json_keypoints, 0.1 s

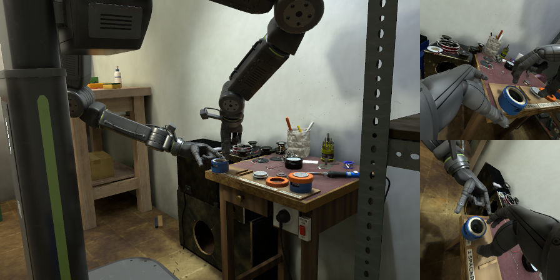R 382 -60 625, -2 2 -100, 61 79 0, 49, tips 12 8 105, 20 70 106, 5 70 105, -8 34 53, -18 33 48. L 383 16 586, 8 -89 -44, -100 -9 0, 61, tips 12 11 103, 13 -89 104, 5 -36 62, -9 -34 55, -18 -33 50. Base. Camera -233 -819 858, 58 79 -19, 80 -60 -4
{"right": {"points": [384.1, -62.5, 744.8, 360.6, -87.5, 624.7, 402.6, -32.6, 625.0], "thumb": [12.4, 8.5, 104.6], "index": [20.1, 70.5, 105.7], "middle": [5.1, 69.9, 105.0], "ring": [-8.0, 33.8, 53.3], "little": [-18.1, 33.0, 48.5]}, "left": {"points": [373.1, 123.1, 639.2, 343.0, 12.1, 586.3, 423.3, 19.7, 586.2], "thumb": [12.3, 10.5, 103.2], "index": [12.8, -89.2, 103.8], "middle": [4.9, -36.2, 62.2], "ring": [-8.7, -34.0, 55.1], "little": [-17.7, -33.1, 50.4]}, "base": [0.0, 0.0, 0.000]}

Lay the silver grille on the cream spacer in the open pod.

{"right": {"points": [396.0, -111.8, 742.3, 370.2, -135.8, 622.3, 419.9, -85.9, 622.3], "thumb": [12.4, 7.9, 104.6], "index": [20.1, 71.0, 105.7], "middle": [4.9, 70.1, 105.0], "ring": [-8.0, 33.8, 55.3], "little": [-18.0, 33.3, 49.2]}, "left": {"points": [373.0, 122.7, 639.3, 343.2, 11.7, 586.4, 423.1, 19.3, 586.3], "thumb": [12.3, 10.0, 103.0], "index": [12.4, -88.9, 103.4], "middle": [4.9, -36.2, 62.0], "little": [-17.9, -33.1, 49.9]}, "base": [0.1, 0.0, 0.000]}
